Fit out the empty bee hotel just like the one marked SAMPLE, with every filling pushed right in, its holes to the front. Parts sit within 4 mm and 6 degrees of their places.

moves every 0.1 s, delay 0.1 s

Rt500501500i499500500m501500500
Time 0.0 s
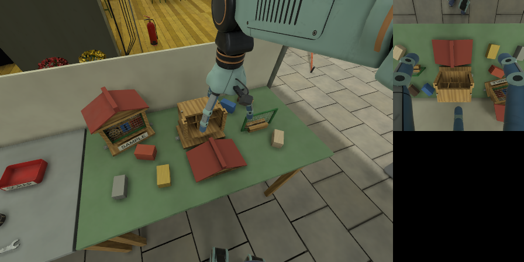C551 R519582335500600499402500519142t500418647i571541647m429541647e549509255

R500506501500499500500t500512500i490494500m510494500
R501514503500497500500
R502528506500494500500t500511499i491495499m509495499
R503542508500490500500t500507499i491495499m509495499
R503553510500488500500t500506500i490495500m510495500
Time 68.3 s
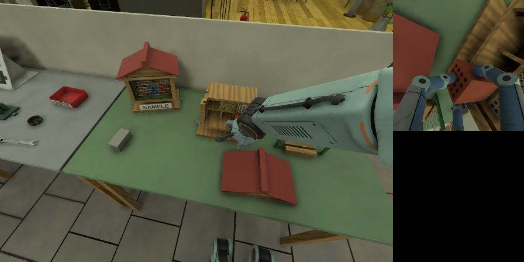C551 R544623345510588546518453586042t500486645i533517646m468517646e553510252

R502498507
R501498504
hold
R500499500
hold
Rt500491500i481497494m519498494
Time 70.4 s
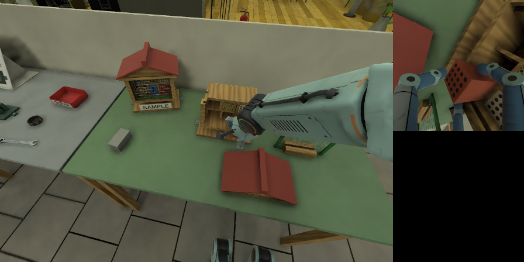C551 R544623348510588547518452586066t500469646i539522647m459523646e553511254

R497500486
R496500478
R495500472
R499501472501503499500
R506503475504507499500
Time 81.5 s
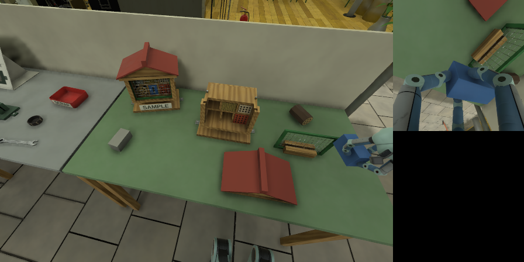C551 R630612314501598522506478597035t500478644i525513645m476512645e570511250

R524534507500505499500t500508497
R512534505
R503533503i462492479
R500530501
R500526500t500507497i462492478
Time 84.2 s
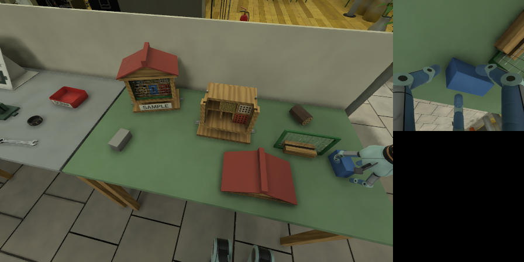C551 R641633317504597522516478596070t500457646i537521646m463522646e585521261

R499448503500521499500
R500453504501528499500
R500462506501532499500
R500472506500533498500
R500481507500533498500
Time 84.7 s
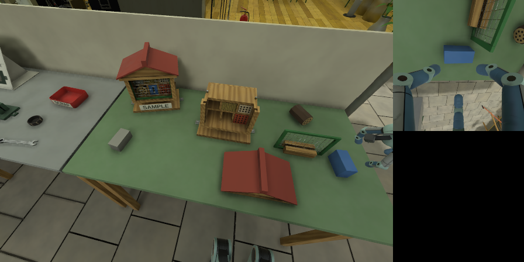C551 R641609319516597518557476579071t500456646i537522646m462522646e574513253

R500488507500533498500
R500494507500534498500
R500498507500535499500
R501500507499537499500
R501501507499539498500
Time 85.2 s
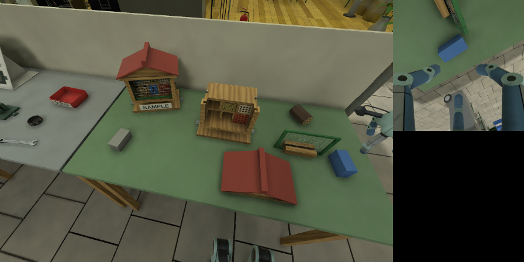C551 R642604322526596503592474529071t500456646i538522646m462522646e573514256

R501501508499540498500
R501500508498541499500
R501500508498541499500
R502500508498541499500
R502500508498541500500
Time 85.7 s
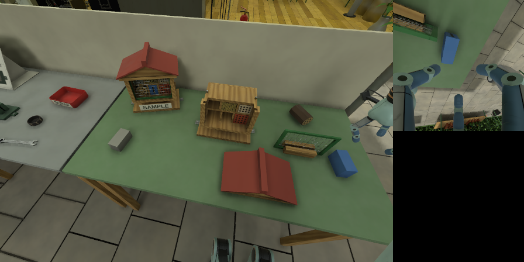C551 R642604325522595479586471458071t500456646i538522646m462522646e579522268

R502501507498540500500
R502503507498541501500
R503506507498541501500
R503520506498539501500
R502534506498537502500
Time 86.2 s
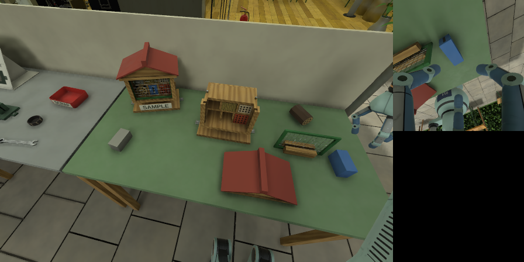C551 R643606329499594466533468411071t500456646i538522646m462522646e591538280

R502540504499530502500
R502539503499520501500
R500530502500512500500
R500519501500507500500
R500509500
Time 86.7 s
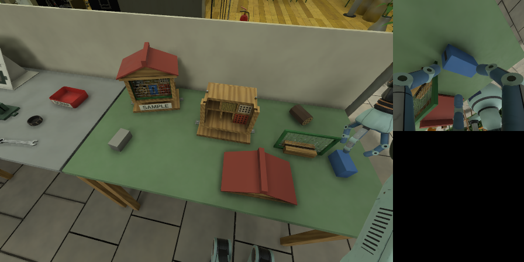C551 R643624331483593468494466406071t500456646i538522646m462522646e599550285

R501503500
hold
hold
R500508501t500511500i490494500m510494500
R501518501
R501524501t500511500i490494500m510494500
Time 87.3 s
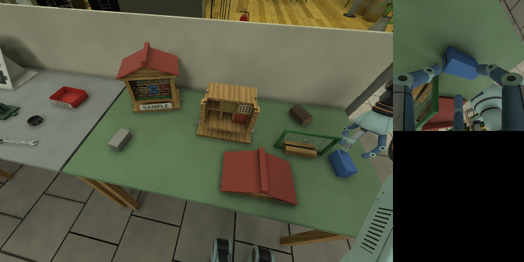C551 R643627331483593468493466406068t500458646i536521647m464521646e600552285

R501525501t500511500i490494500m510494500
R500521500t500503500i496498499m504498499
R500515500t500510497i485492494m514492495
R500508500t500518492i474486486m526486487
Rt500524488i467482480m533482480
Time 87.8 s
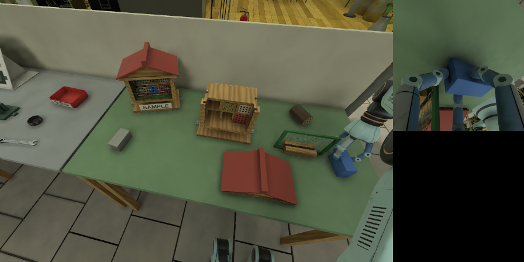C551 R643638331483593467493466406042t500473646i525514646m473514646e601556287

Rt500521490
Rt500519490m533486481
Rt500517491m533489482
Ri468485481
R500501500t500517492
hold
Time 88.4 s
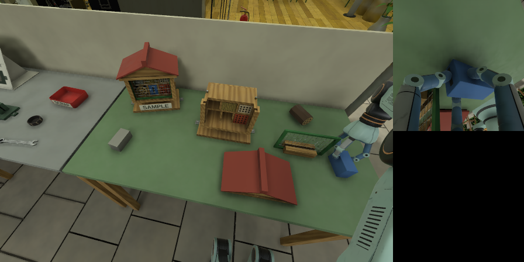C551 R643639331483593468493466406035t500478643i524512645m475510645e601556287

Rm534490482
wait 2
R500490500
R500479500t500516492i467485480m534491481
R500476500
R500479499
R500488500
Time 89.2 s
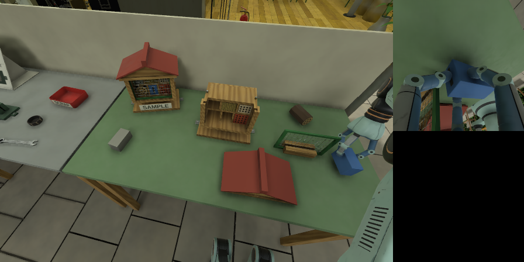C551 R643632331483593468493466406035t500478643i525511645m475511645e601554286

R500496500i465487479m534490481
hold
hold
Rt500515493i465487480
hold
hold
Ri464487479m535491481
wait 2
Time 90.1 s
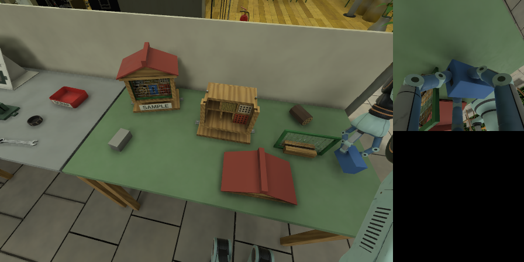C551 R643629331483593468493466406035t500478643i525511645m476511645e600553286

R500490500t500514494i465488480
R500477500
R500462499
R500451499
R499447499t500513494i464488479m535490480
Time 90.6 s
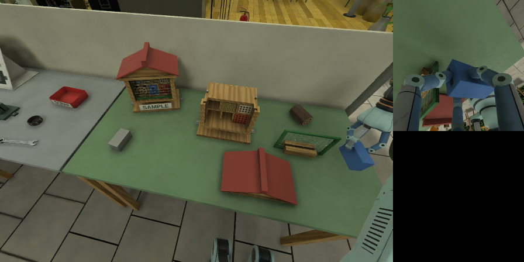C551 R643620331483593468493466406035t500479644i525512645m476512645e600551284

R498448500500499500500
R494459498500495500500
R487473497499490500500t500512494i464489479m536491480
R477486495499483500500
R470497493499476500500
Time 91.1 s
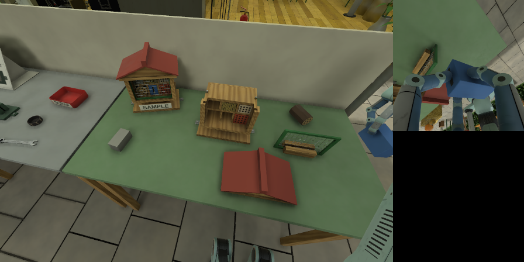C551 R641596330486593467500467406035t500479644i525512645m476512645e597545282

R466502491500473500500
R465503491500472499500t500511495
R464502491500472499500
R464502491500472500500i464490479m536491479
R465503490500472500500
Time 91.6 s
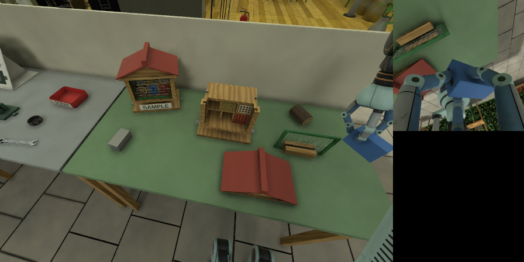C551 R625597326502593464540466415035t500479644i525512645m476512645e578526273

R464503490500471499500
R464503490500471499500
R464503490500472500500t500510495
R465502490500472500500t500510496m536491480
R465502491500472500500
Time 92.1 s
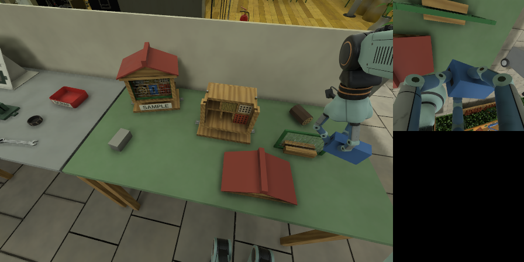C551 R604599320523593472581465453035t500479644i525512645m476512645e564514259

R464503491501472500500
R464503492501472501500i463490479
R463503495500472501500t500510496
R462504497500472500500m536492480
R461504500500472500500t500509496
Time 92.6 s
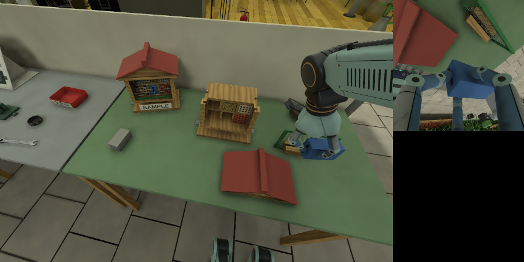C551 R585600316535593489594465501035t500478644i525512645m476512645e557508244

R461504502500472501500
R460504504501472501500i463491479
R459505507501472501500
R458505510500471501500
R457505513500471501500m536493480
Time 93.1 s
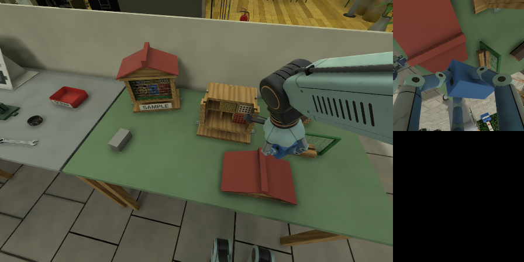C551 R563603318535593510580465549035t500478644i525512645m476512645e556506236

R456505515500472501500t501508496
R456505516501472501500
R456505518501472501500i463491478
R458507520500473501500t501508497
R465515526500476501500
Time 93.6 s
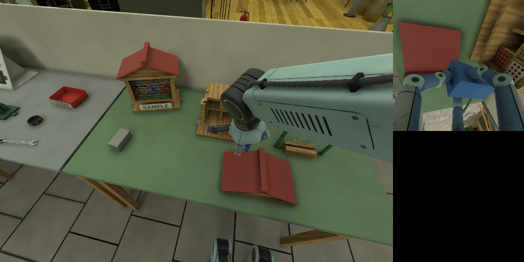C551 R539606327525593527543465583035t500478644i525512645m476512645e555507240

R476522531500482501500t501507497
R490526533501490501500i462491478
R502526530t501507497m536494480
R506518524t501507497
R505509518500500501500t501507497m536494481
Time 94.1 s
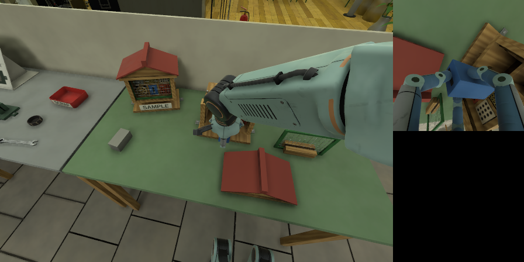C551 R528617342516593532519465592035t500478644i525512645m476512645e548512255

R504504510t501507497i462492478
hold
hold
R500500500501500499500
R500500500t501506498
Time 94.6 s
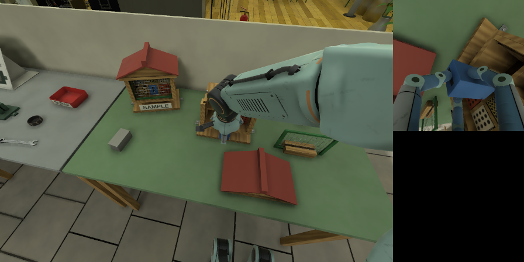C551 R529620347515594532519466592035t500478644i525512645m476512645e548514260

Rt501506498
Rt501506498
R500503501499500501500
R500505503498500502500t501506497
R501504505t501506497i461492477
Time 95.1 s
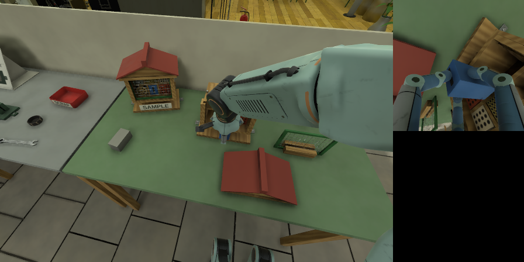C551 R529620347515594532518466592035t500478644i525512645m476512645e547514260

R502501506t501506497
R502500507t501506498
R502500508t501506498
R501500508t501506498
R501499507t501506498
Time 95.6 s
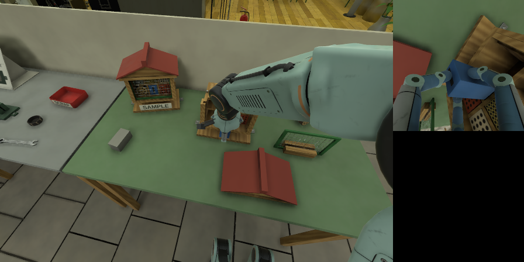C551 R530622351514594531519467592035t500478644i525513645m476512645e547515263

R501499504t501506498
Rt501506498
Rt501506497
Rt501506497
Rt500489501i481498493m516499494
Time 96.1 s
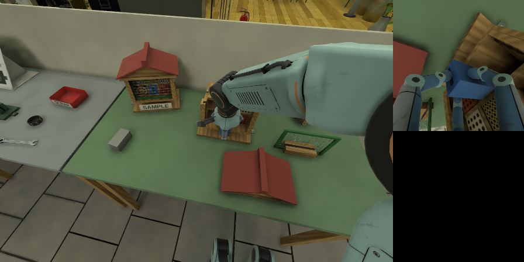C551 R530621352514594531519467592035t500478644i525513645m476512645e547516264

Rt500484501i510506500m491505500
Rt500484500i509505499m492505498
Rt500487500i509505499m492505498
Rt500496501i508504500m491505500
Ri502502501m497503502
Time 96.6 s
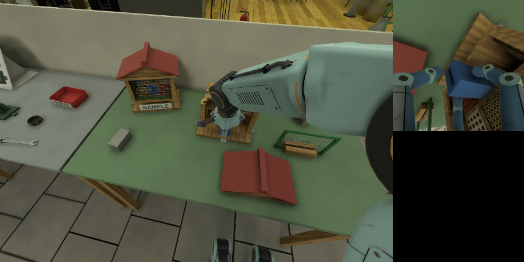C551 R530621352514594531519467592060t500460645i533517645m468517643e547516264

Rt500501502i499501502m500501503
Rt500500501m503500502
hold
Rt500499500
hold
hold
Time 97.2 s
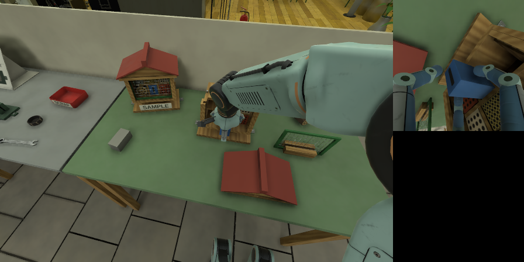C551 R530621352514594531519467592062t500459647i533519647m467519646e547516264

R498500491
R496501481
R496501475502502501500
R497502475504505503500
R500503480508509504500
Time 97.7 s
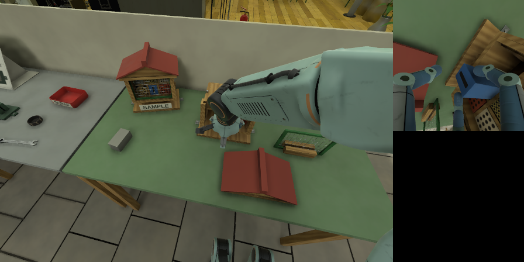C551 R529622344514593533521465591062t500459647i533519647m467519646e548514259

R503505486511512504500
R503505488512512504500
R503505489512512503500
R502505490512511502500
R502506490511510502500
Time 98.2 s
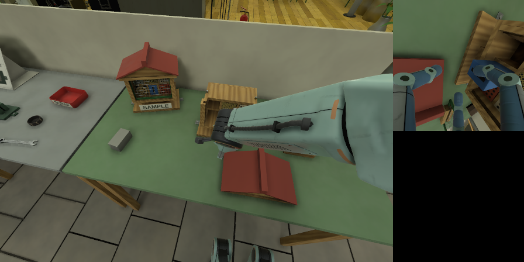C551 R530624337517586549542449575062t500459647i533519647m467519646e550510252

R502505491511509501500
R503504495510509500500
R503502505506506500500
R504501515503503500500
R505500521
